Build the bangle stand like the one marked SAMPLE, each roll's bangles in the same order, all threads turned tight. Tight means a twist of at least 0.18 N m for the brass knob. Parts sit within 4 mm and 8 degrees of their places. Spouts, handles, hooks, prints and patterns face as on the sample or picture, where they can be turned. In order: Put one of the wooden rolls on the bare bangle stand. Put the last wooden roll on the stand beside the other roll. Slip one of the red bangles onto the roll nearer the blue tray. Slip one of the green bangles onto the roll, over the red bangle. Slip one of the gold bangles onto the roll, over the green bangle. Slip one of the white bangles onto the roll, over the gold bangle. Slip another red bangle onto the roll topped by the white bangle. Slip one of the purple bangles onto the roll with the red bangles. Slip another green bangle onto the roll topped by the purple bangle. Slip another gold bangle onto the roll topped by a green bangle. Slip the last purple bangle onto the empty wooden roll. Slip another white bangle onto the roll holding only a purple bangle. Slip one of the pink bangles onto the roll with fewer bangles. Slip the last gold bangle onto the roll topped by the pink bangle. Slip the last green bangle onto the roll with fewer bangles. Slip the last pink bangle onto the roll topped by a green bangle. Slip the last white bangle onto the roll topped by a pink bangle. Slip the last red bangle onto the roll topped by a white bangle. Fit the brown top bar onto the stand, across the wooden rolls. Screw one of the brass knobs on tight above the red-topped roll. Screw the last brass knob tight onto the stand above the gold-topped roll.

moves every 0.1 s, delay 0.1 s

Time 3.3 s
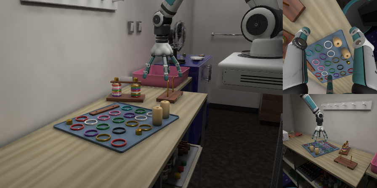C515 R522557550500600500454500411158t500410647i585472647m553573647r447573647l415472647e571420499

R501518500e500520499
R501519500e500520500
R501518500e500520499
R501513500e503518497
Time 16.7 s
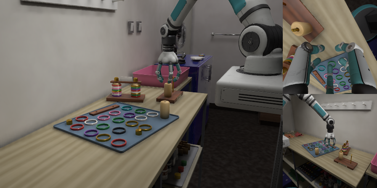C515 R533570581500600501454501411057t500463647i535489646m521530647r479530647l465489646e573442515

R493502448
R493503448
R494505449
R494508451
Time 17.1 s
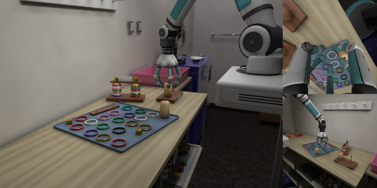C515 R530571558500600501454501411057t500463647i535489646m521530647r479530647l465489646e573435504

R494511456
R496514467
R498516480
R500514491
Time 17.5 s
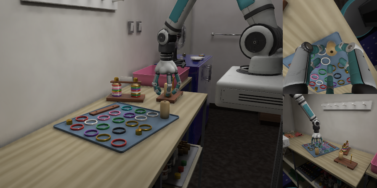C515 R527576541500600501454501411057t500463647i535489646m521530647r479530647l465489646e572433497

R501509498
R501504500
hold
hold
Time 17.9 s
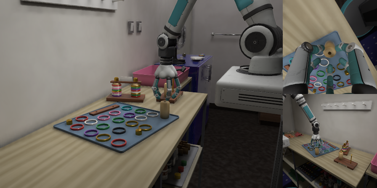C515 R527580540500600500454500411057t500463647i535489646m521530647r479530647l465489646e569435499

hold
hold
hold
R502500501
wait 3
R501504500
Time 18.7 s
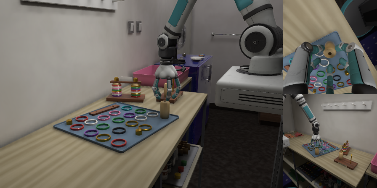C515 R527580541500600500454500411057t500463647i535489646m521530647r479530647l465489646e569435499

R502511500
R502517500
R501520500
R501517500
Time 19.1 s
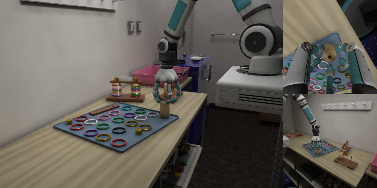C515 R527586540500600500454500411057t500463647i535489646m521530647r479530647l465489646e567437502

R501512500
R501505500
hold
hold
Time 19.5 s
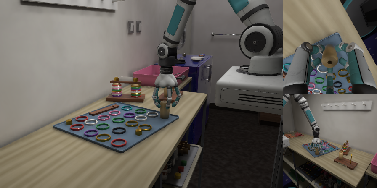C515 R527591541500600500454500411057t500463647i535489646m521530647r479530647l465489646e564440505

Rt500504500i497501500m498496500r502497500l503501500
Rt500506500i494502500m497495500r504494500l506502500
Rt500506500i491503500m497495500l509503500
Rt500506500i495501500m496495500r503496500l504502500
Rt500505500i495502500m496496500r503495500l505502500
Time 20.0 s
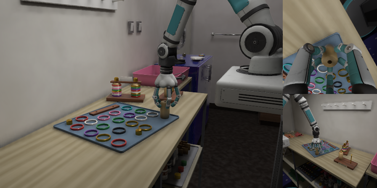C515 R527590541500600500454500411047t500469647i530490647m519526647r482526647l470490647e564440505

Rt500503499i496501498m497496498r503496498l504501498
Rt500510495i486505493m491487492r509487492l515505493
Rt500517491i477508487m485479486r515480486l524508487
R501493500t500517491i477508487r515480487l523508487
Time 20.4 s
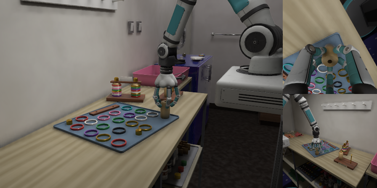C515 R527590541500600500454500411041t500472647i527491646m517523647r483523646l473491646e564440505

R501481500t500519490i474509485m484478485r516478486l526509485
R502468503t500519490m483477484r516478485
R503456508l526509485
R504451517i474509485
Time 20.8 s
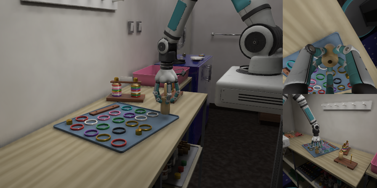C515 R527583541500600500454500411039t500473646i526491646m516523646r484523646l474492646e568436501

R506453526
R508460535
R510466542
R511473546
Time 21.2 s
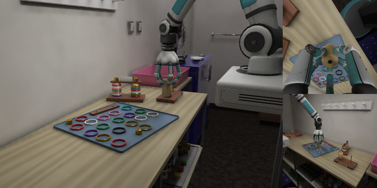C515 R530564551500600500454500411039t500473646i526491646m516523646r484523646l474492646e577431496

R511478548
R512482550m484476484r517477485
R512485551
R512488552
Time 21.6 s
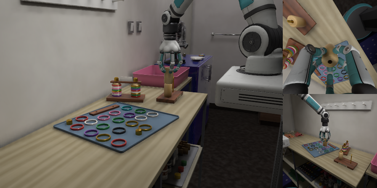C515 R534554572500600500454500411039t500473646i526491646m516523646r484523646l474492646e579433502

R512490552
R513492552501501500500
R513493552
R512494552
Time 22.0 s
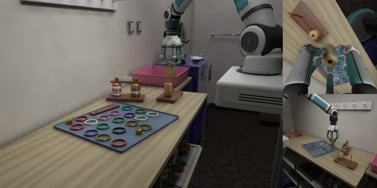C515 R539550595500600499454500411039t500473646i526491646m517523646r484523646l474492646e578439514

R512496552
R512497553
R512498553
R512502551
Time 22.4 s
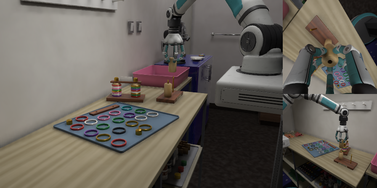C515 R545548618500600500454500411039t500473646i526491646m517523646r484523646l474492646e578450529

R511507548i474510485m484476484r516478485
R509514538
R506519523
R503518510
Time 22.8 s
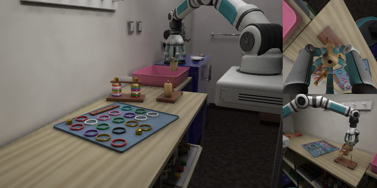C515 R550552639500600499454499411039t500473646i526491646m517523646r484523646l474492646e578468543

R501512503
R500506499
R500501499
hold
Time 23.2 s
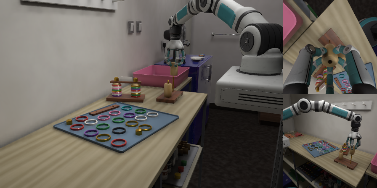C515 R550558642500600500454500411039t500473646i526491646m517523646r484523646l474492646e578473546

hold
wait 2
R500498497
hold
hold
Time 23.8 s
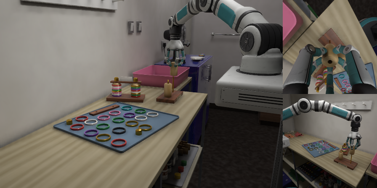C515 R550558642500600500454500411039t500473646i526491646m517523646r484523646l474492646e578473546

R500498498
Ri474511485m485476484l526508485
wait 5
R501500499
R500501499
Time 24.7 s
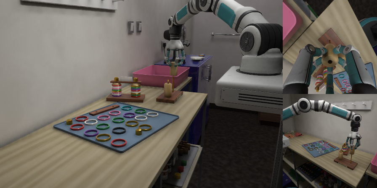C515 R550558641500600500454500411039t500473646i526491646m517523646r484523646l474491646e578473546

R500503499
R500503499
R501504499
R501504499
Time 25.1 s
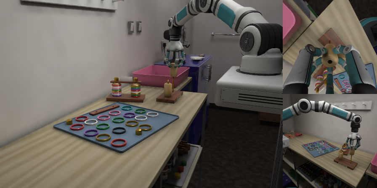C515 R550560642500600500454500411039t500473646i526491646m517523646r484523646l474491646e578474546

R501503498
hold
hold
hold
R500508499
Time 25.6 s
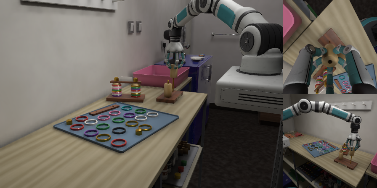C515 R550562642500600500454500411039t500473646i526491646m517523646r484523646l474491646e578474546

R500518499
R500526498
R500529499
R501531498
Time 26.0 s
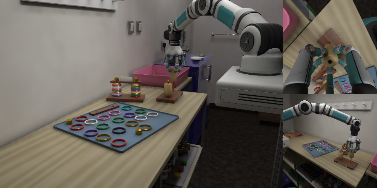C515 R550569642500600500454500411039t500473646i526491646m517523646r484523646l474491646e577477547

R501530499
R501524498
R501517498
R501510498
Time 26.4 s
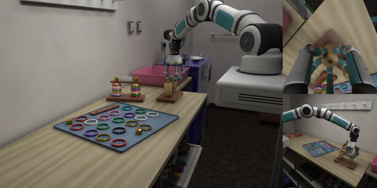C515 R550582642500600500454500411039t500473646i526491646m517523646r484523646l474491646e576483550

R501507499
hold
hold
hold
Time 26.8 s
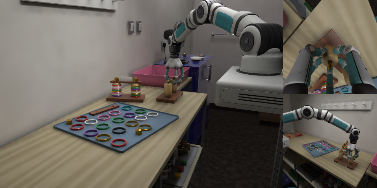C515 R550586642500600500454500411039t500473646i526492646m517523646r483523646l474491646e576485550

Rt500515492i479509489m490484490r511487492l522507489
Rt500497502i504501503m498495499r504497500l496499503
Rt500469507i547486505m514518506r485522507l453485505
R501499498t500448504i571477494m526537505r474536505l429477494
Rt500453500i568476484m528540501r472537501l432478484
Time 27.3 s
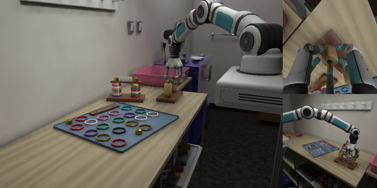C515 R550586642500600500454500411068t500454652i551485653m524531650r476534651l449483653e576485550

Rt500470495l460487482
Rt500484495m514519494r486519494
Rt500491497i511497492l489496492
Rt500495498
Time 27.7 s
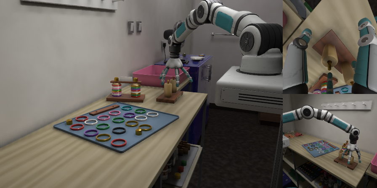C515 R550586642500600500454500411155t500412648i604466636m550568648r451568649l395466635e576485550

Rt500497499i506498495l494498495
R500492499t500509500i504499497m498498500r501498500
R500481499t500513500m495494500r504494500
R495469493501500500500t500512500m494492500r506492500
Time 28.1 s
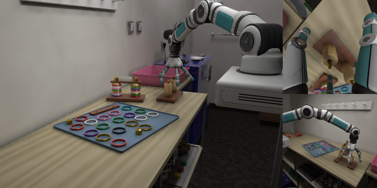C515 R550584642500600500454500411157t500415647i613463629m551571647r449571647l388464630e576485550

R487462484501501500500t500508500m494492500r506492500
R478465474500503500500t500506500m494492500r506492500
R471475465500506500500t500505500m494492500r506492500
R466485460500509500500t500504500m494491500r506492500
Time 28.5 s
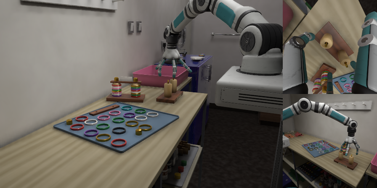C515 R543570634500600501451501413132t500427647i613464629m543560647r456560647l388463629e575472544

R464490459500512500500t500505500m494491500r506492500
R464493459499515500500t500506500m494491500r506491500
R464495458499517500500t500507500m493491500r506491500
R464496458499517500500t500508500m493491500r506491500
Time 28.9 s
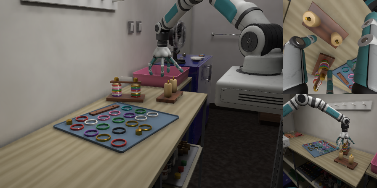C515 R527566617500600501434501424110t500433647i613464629m536549647r464550647l387463629e569461535

R463497458500517500500t500508500m493491500r506491500
R464498458500517500500t500508500m493491500r507491500
R464498458500517500500t500508500m493491496r507491498
R464499459499518500500t500508500m496494498r507491494
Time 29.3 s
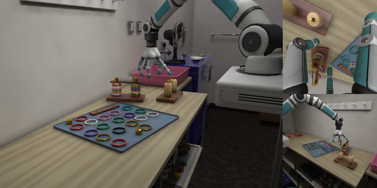C515 R511566599501600501417502444085t500444647i613464629m528538647r471539647l387463629e562455526

R464500459499518501500t500509500m498496497r503496497
R464500459500517501500t500510498m498497496r502497496
R464500459500517500500t500511494
R464500459500518500500t500508498i499500501m496495497r505494496l502501502
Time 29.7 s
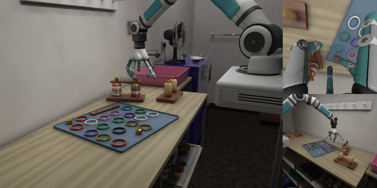C515 R494566581501600501405501467066t500456646i613464629m523532642r477532642l387463629e556453518

R464502459499518500500t500501499i500499500m500500499r500500499l499500500
R464502459499517501500t500501500m500499500r500499500
R464503460500517501500t500510496i498501502m496494497r504495498l503501502
R465503460500518501500t500500499i500500499m501501501r499502501l501500500
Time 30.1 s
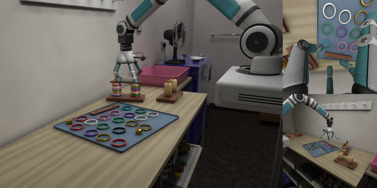C515 R478567564501600500400501493059t500461643i612463630m522530640r478530640l388464630e548453511

R465504459500518500500t500499500i501500499m500501500r500501500
R465506459500517500500t500496499i503499497m503504501r497504501l498499498
R464507460499517501500i503499497
R465508461499517501500t500499499i503499497m501502501
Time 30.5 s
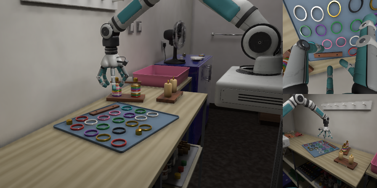C515 R462570546502600500402501520059t500462641i611464631m522530640r478531640l392465634e540456504

R466509461500518500500
R466512461500518500500
R466514461500517501500l496499496
R467518462500516501500
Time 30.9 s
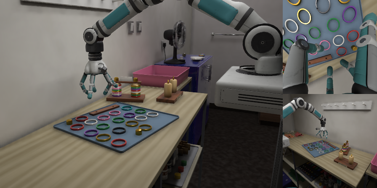C515 R446575529502600500411502545062t500461641i611464631m523532641r477531640l392465634e531464497

R468522464499514501500
R471527468499511501500
R476533472500508501500
R483535479500504501500l496499497
